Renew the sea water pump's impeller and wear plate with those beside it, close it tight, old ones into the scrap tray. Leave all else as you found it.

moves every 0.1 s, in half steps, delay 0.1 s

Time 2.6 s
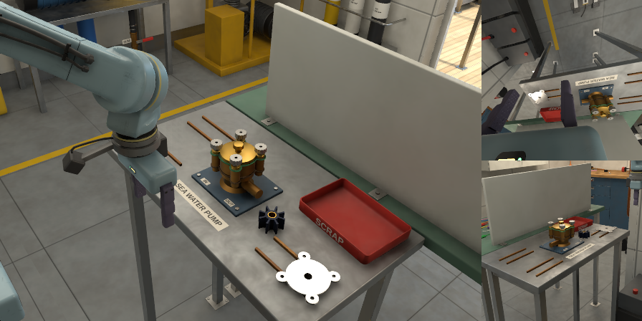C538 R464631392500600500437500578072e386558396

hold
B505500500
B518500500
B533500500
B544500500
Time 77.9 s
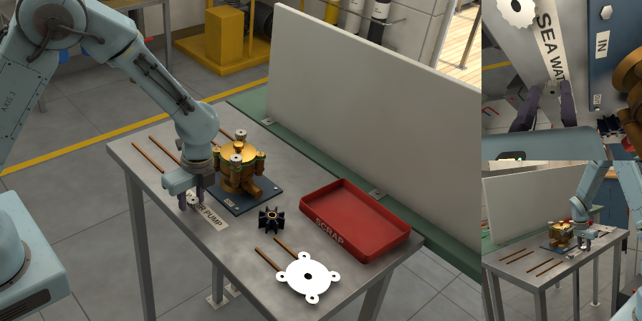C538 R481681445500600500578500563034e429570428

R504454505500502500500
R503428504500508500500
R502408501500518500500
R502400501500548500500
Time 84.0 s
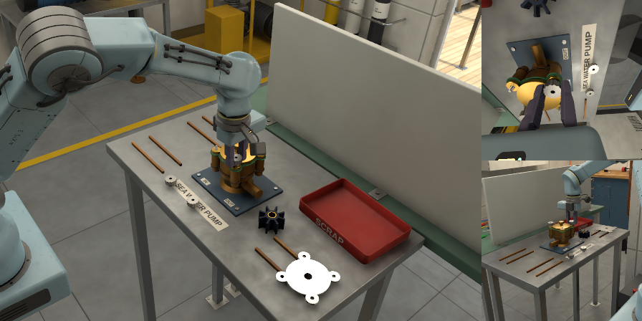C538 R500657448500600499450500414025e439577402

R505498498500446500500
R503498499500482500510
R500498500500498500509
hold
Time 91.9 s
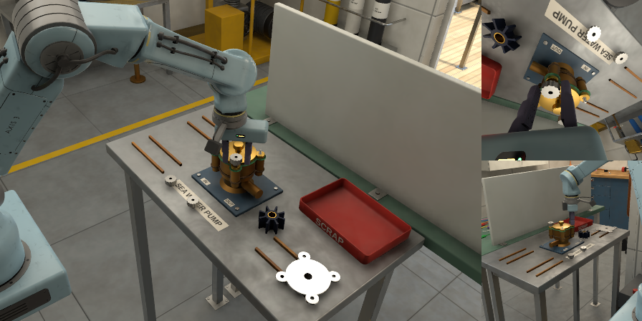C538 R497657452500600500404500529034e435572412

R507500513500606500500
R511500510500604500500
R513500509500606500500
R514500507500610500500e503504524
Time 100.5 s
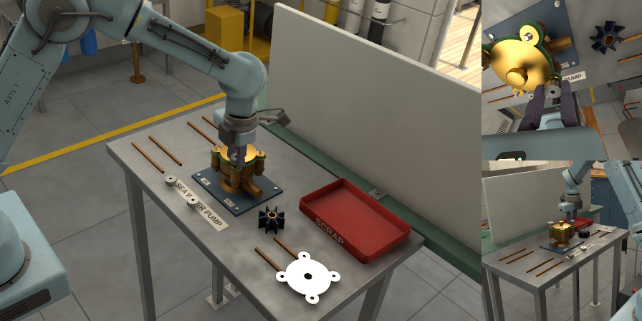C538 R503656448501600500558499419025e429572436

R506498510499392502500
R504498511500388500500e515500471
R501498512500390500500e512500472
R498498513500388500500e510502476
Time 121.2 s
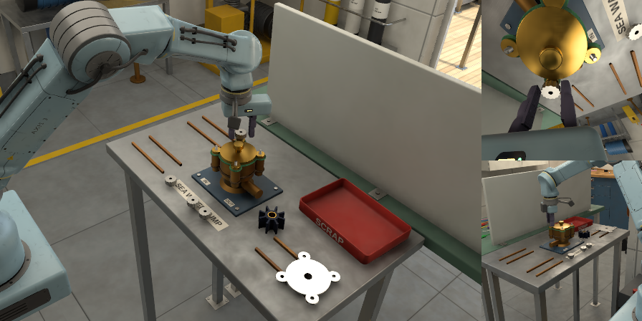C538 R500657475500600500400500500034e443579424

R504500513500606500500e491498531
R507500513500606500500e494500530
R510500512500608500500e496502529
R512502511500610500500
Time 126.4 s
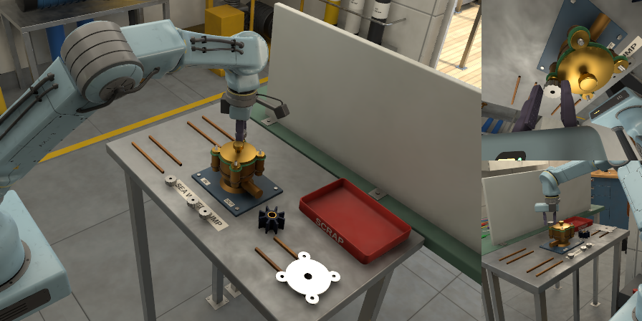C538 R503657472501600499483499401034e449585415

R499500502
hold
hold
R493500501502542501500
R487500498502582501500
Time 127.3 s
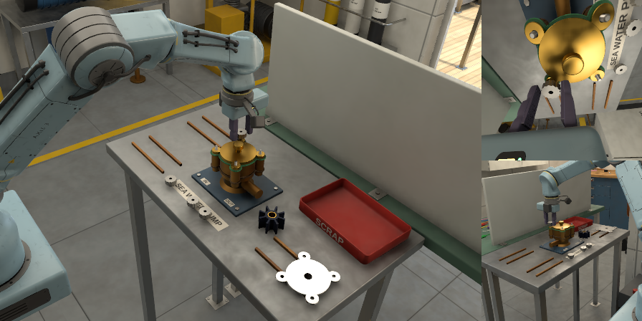C538 R500657473500600500409500460034e444581419

R496500512500602500500e489492526
R499500515500602500500e488494528
R502500514500604500500e490496529
R505500516500606500500
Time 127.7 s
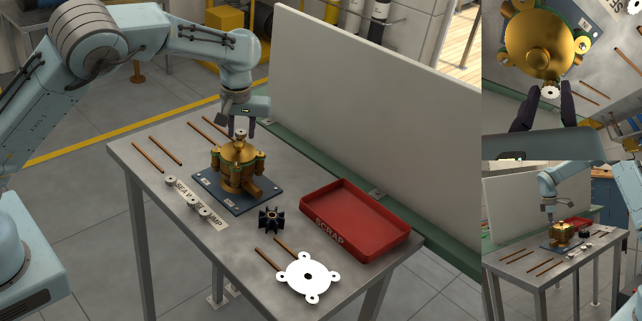C538 R500657476500600500404500528034e442579425

R507500513500604500500
R510500512500606500500
R511500510500608500500
R512500506500610500500
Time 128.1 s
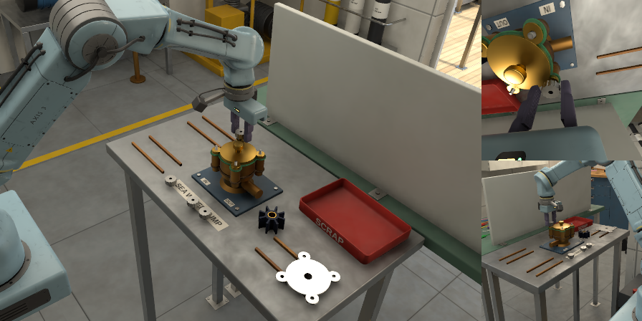C538 R502657479500600500454500589034e440579432

R516500504500612500500
R515500501500612500500e501506521
R515500497500612500500
R515500492500608500500
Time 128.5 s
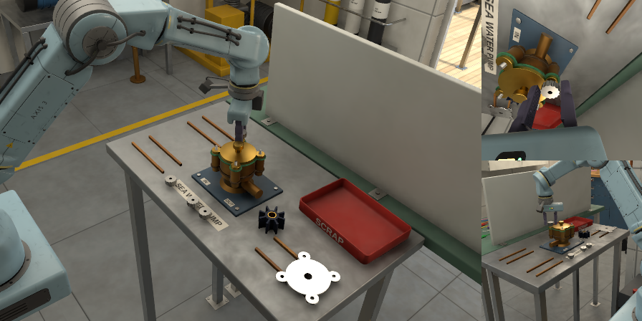C538 R505657478501600500537500593034e440580437

R513500493500612500500
R510500489500610500500
R507500486502612501500
R505500487502610501500
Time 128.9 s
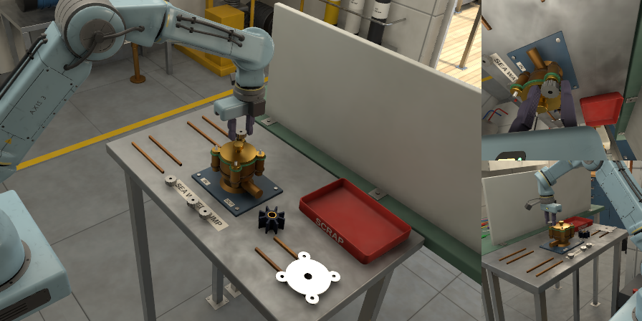C538 R508657476500600500597500523034e438581442

R501500485500610500500
R497500485500612500496e486494515
R493500487500610500500e484494514
R489500490500606500486e480494517
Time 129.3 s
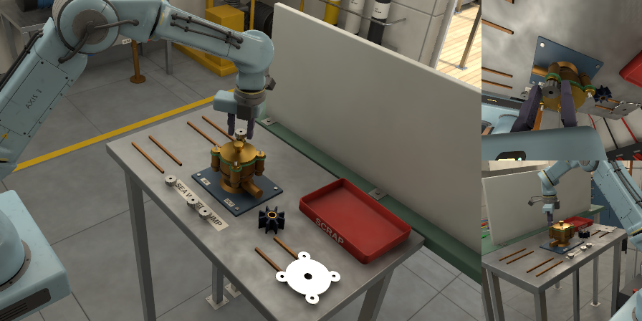C538 R507657473500600500588500452030e435580446

R491500495500570500500
hold
R498500499500504500500
R500500500500496500500
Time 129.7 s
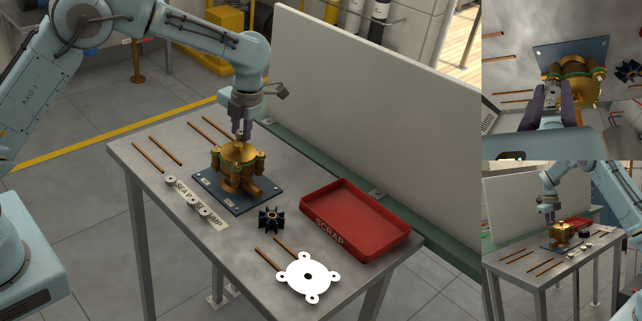C538 R506657473500600500568500427025e433579448

R503500504500456500490
R505500507500412500500
R504498511500394500500
R502498510500390500500
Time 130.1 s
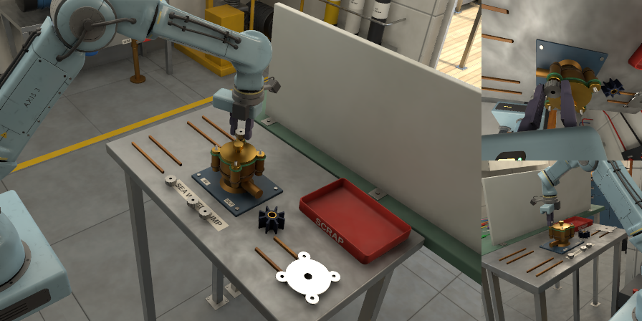C538 R507657474500600500596500473025e435580445

R499498511500390500500
R497498510500390500500
R495498509500390500500
R494498508500390500500e511500474
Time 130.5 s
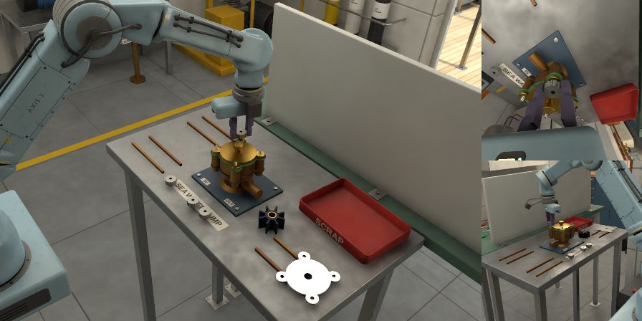C538 R506657477500600500584500554025e438580441

R492498507500388500500e510498471
R491498504500388500500e508498475
R489498504500390500500e506498476
R488498501500388500500
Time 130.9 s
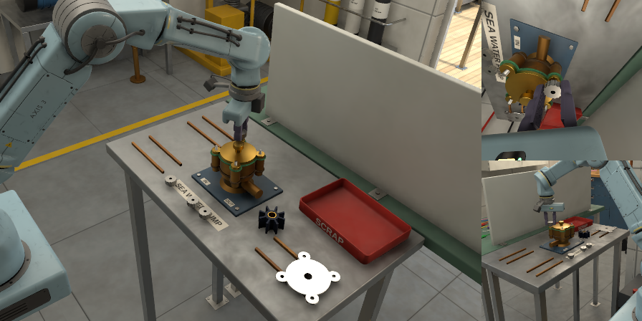C538 R504657478500600500515500599025e440580435

R489498499500390500500
R491500495500392500500
R492500494500392500500
R493500492500394500500
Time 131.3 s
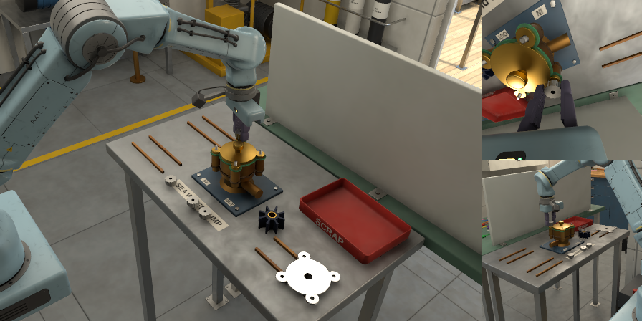C538 R502657477500600500437500577025e441579430

R494500490500394500500
R496500489500392500500e512504468
R498500490500394500500e513506466
R501498489500394500500
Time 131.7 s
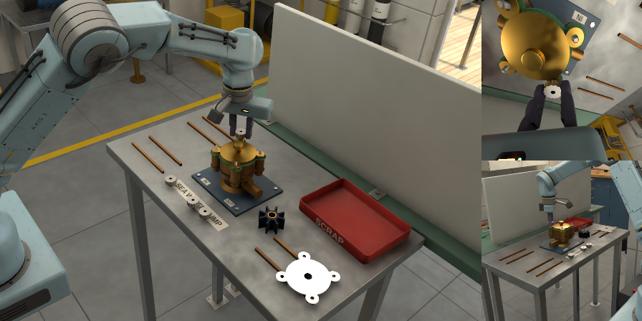C538 R501657475500600499400500507025e443580424

R503498490500398500500
R505498491500398500500
R506498492500398500500
R508498493500400500500
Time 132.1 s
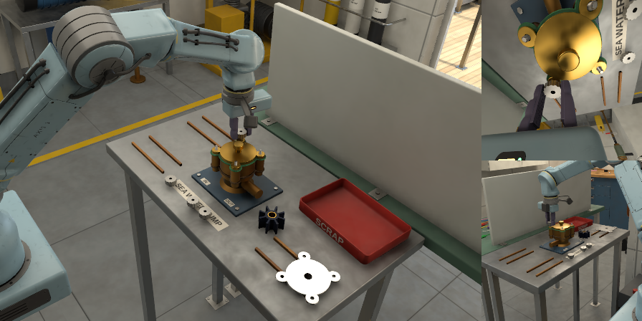C538 R502657473500600499425500434025e446582419

R509498496502402501500
R509498496502404501500e520518479
R505498498500434500500e515514483
R503498499500472500510
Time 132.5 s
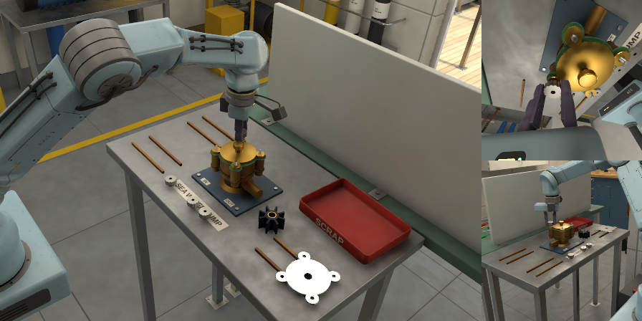C538 R503657472500600499480500402025e449585415

R500500500500494500509
hold
hold
hold
hold
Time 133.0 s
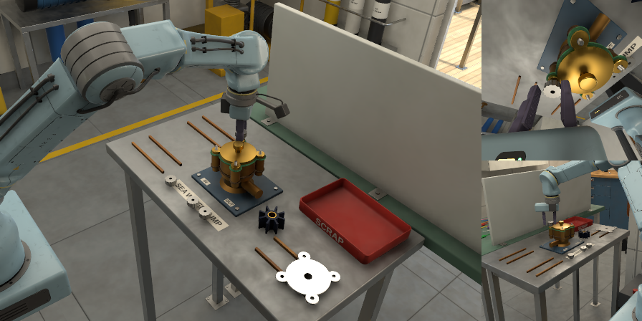C538 R503657472501600499483499401034e449585414

R493500501500542500500
R487500498502582501500
R486500502500598500500
R490500506500600500500
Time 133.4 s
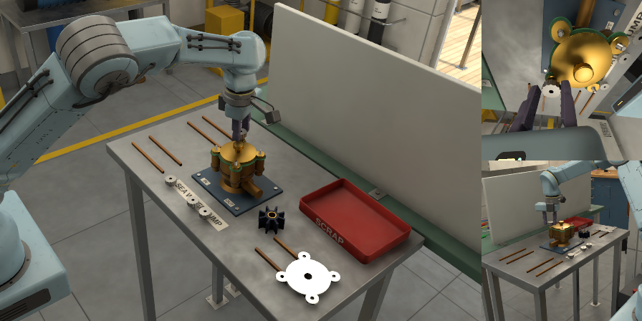C538 R501657472500600499431500428034e446582417

R492500512500600500500
R495500511500602500500
R495500513500602500500
R499500515500604500500e490494524
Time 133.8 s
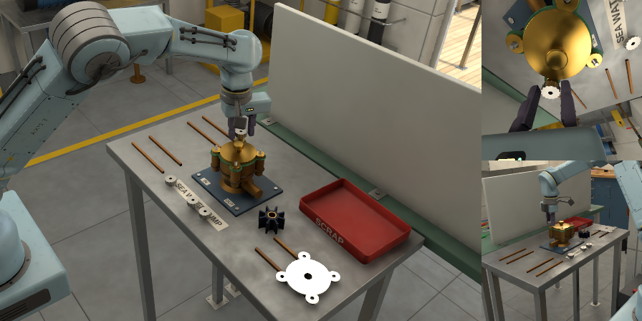C538 R500657474500600500401500488034e443580422

R502500514500604500500e493498523
R504500513500606500500e493500528
R506500514500608500500e492500529
R510500512500606500500e494500530
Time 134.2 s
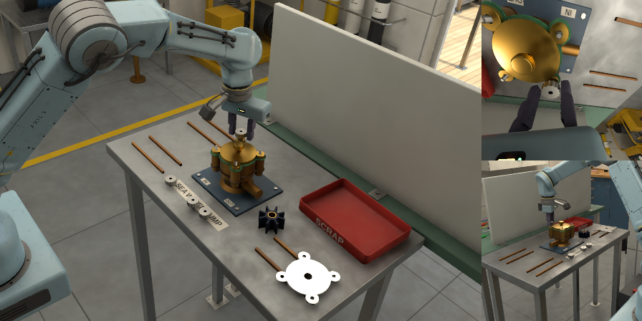C538 R501657477500600500423500563034e441579428

R513500509500608500500e496502529
R514500507500610500500e496504529
R514500503500610500500e495506527
R513500500500610500500e496506525
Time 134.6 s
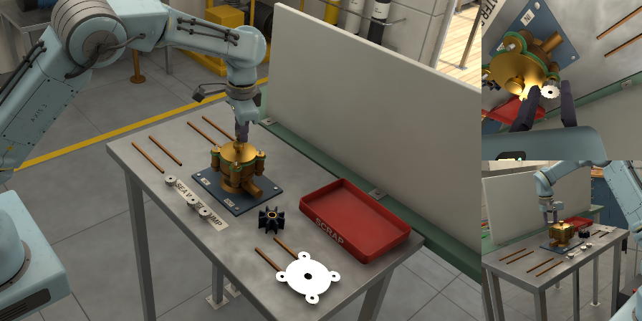C538 R504657479501600500506500600034e440580435

R515500497500610500500e497504523
R514500494500610500500
R513500491500610500500
R510500489500612500500
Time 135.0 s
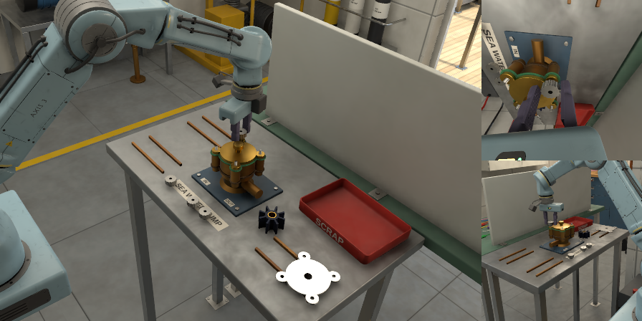C538 R507656478501600499572500569034e439581440

R506500488502610501500
R505500487502610501500
R502500483500612500500
R497502485500610500496e486494513
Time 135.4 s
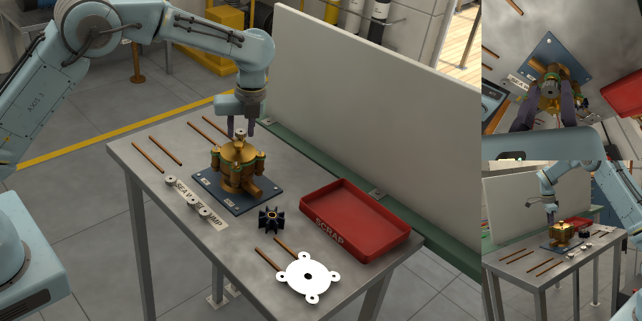C538 R508657475500600500600500491034e436580444

R493500487500610500500e484494514
R489500490500604500484e482494518
R491500495500570500500
hold
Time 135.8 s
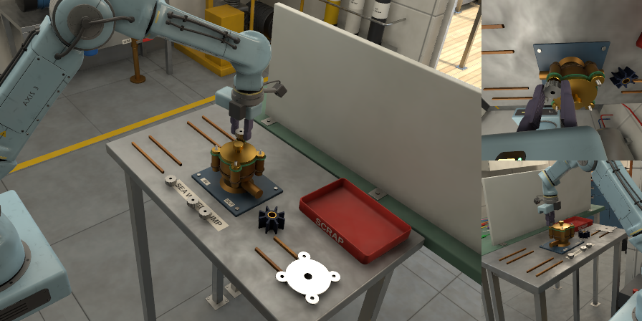C538 R506657473500600500569500428025e433579448

hold
R500498500500494500500
R503498504500458500490
R505498507500414500500
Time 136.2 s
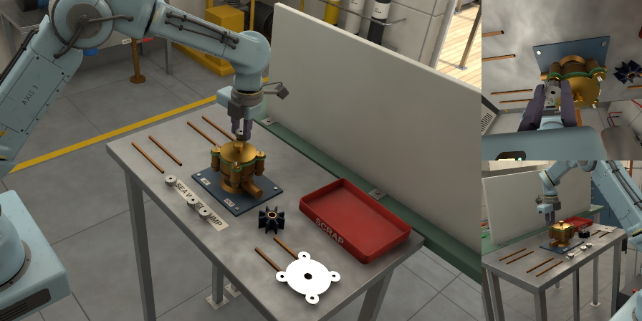C538 R506657473500600500578500437025e434579447

R504498511500394500500
R502498510500388500500
R499498511500390500500
R497498510500390500500
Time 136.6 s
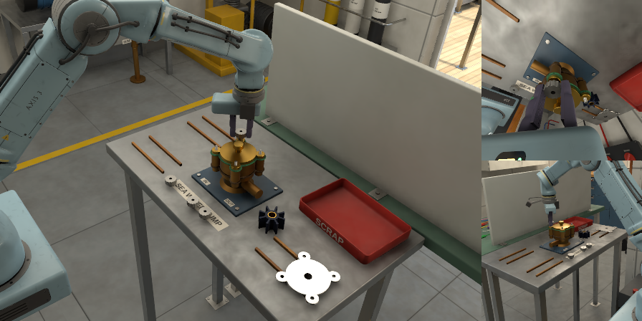C538 R507657475500600500599500514024e437580443

R495498511500388500500
R494498508500390500500e511500474
R492498507500388500500e512500472
R491498504500390500500
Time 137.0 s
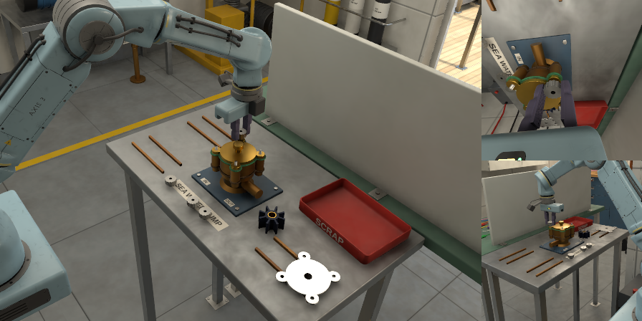C538 R505657478500600500553500585024e439580438

R489498504500390500500
R488498501500390500500
R489498499500392500500
R491498495500392500500
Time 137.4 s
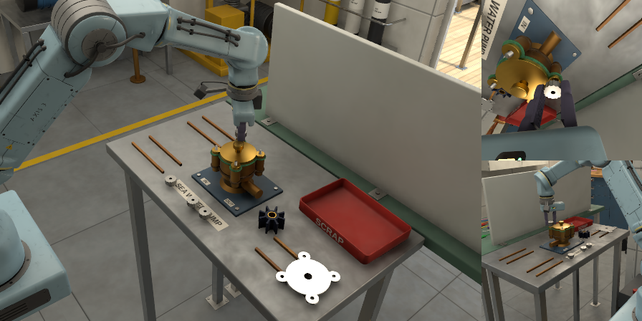C538 R503657478500600500473500596024e440580433

R492498494500392500500
R493498492500392500500e509500469
R494498490500394500500e510502467
R496498489500394500500e508502471
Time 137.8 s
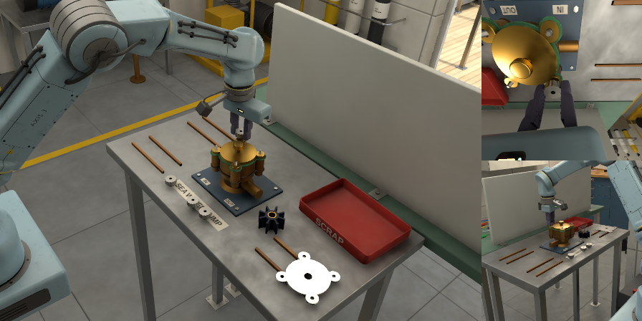C538 R501657476500600500411500545024e442580426

R498498490500396500500e509504473
R501498489500394500500e512506472
R503498490501398498500
R505498491501400498500
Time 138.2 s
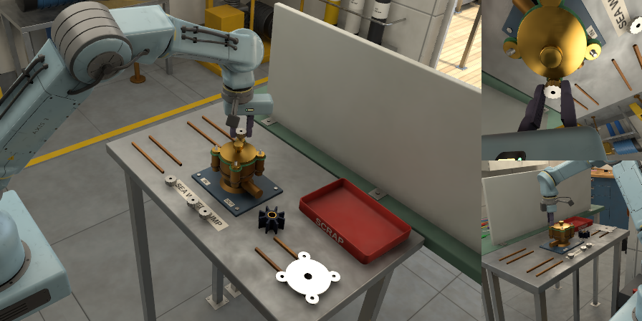C538 R501657474500600500405500468024e445581421

R506498492500398500500
R508498493500400500500
R509498496500402500500
R509498496500404500500
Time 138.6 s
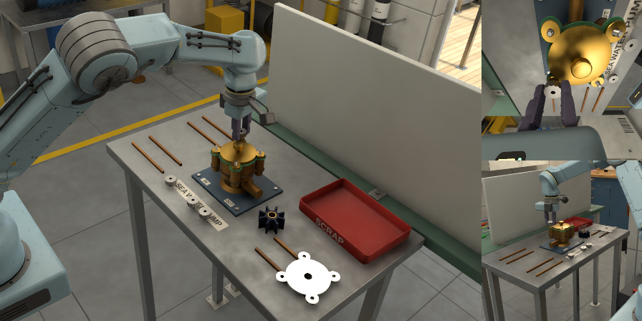C538 R502657472500600499453499412024e448583417

R505498498500430500500e513512484
R503498499500472500510
R500498500500494500509
hold
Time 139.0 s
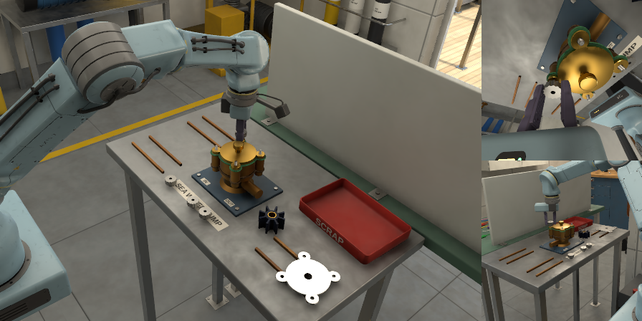C538 R503656472500600499483499401034e449585415

hold
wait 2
R494502499500542500500
R487502498500582500500
R486500502500598500500
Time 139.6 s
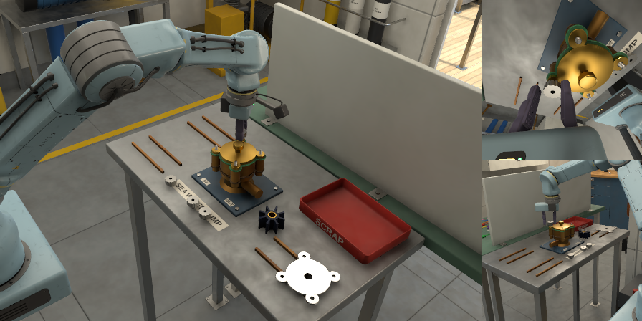C538 R502657472500600499462499408034e447583416

R489498508501600498500
R492500512500602500500
R494500512500602500500e487492520
R496500512500600500500e490494520
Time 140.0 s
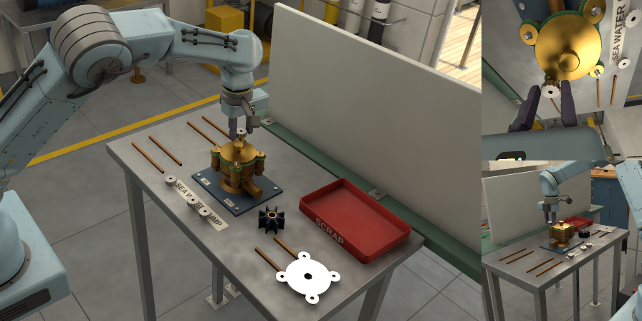C538 R500657474500600500405500469034e444580421

R498500513500604500500e489494526
R501498516500606500500e489496530
R503500515500606500500e492498529
R506500514500606500500
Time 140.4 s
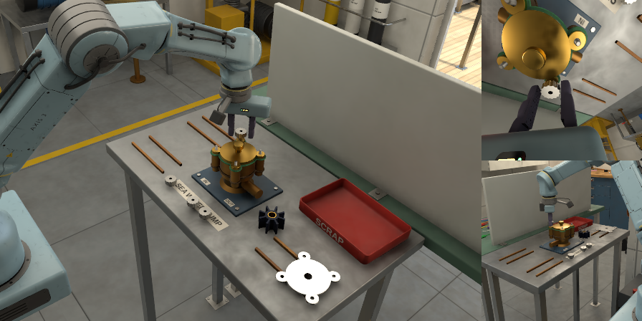C538 R500656476500600500407500537034e442579427

R510500512500606500500
R513500509500610500500
R515500505500612500500
R514500503500610500500
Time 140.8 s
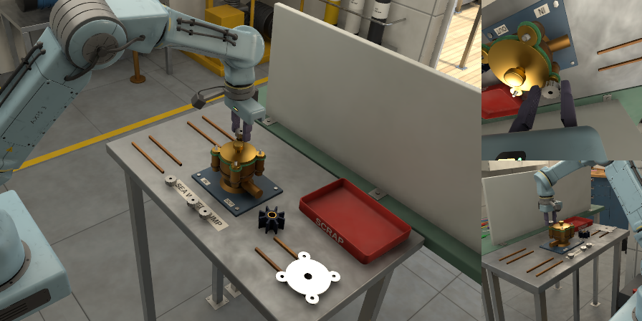C538 R502656479500600500465500594034e440579433

R515500501500610500500
R514500498500610500500e499506520
R514502494500610500500
R514500489500612500500
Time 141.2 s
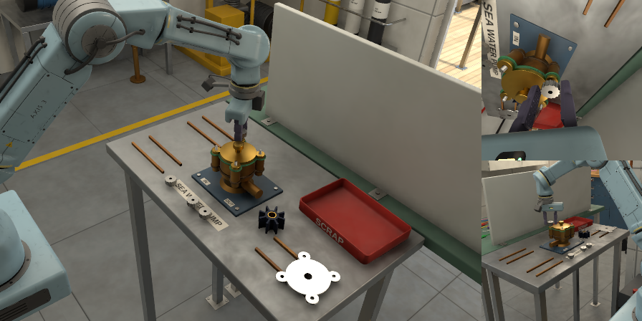C538 R506656479500600500546500589034e439580438

R510500489500612500500
R506500488500610500500
R505500485500608500500
R501500485500610500500
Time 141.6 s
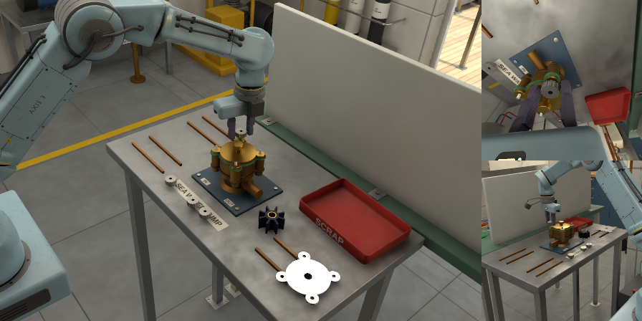C538 R508656476500600499597500523034e437581443

R497500485500612500496e487494512
R493500487501612498500
R489500490501604498484
R491500495500568500500
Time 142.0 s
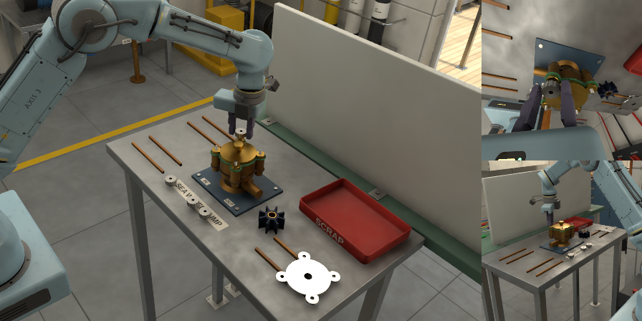C538 R507656473501600499582499443028e433579447

R499498497500526500500
hold
R500498500500494500500
R503498504500456500490
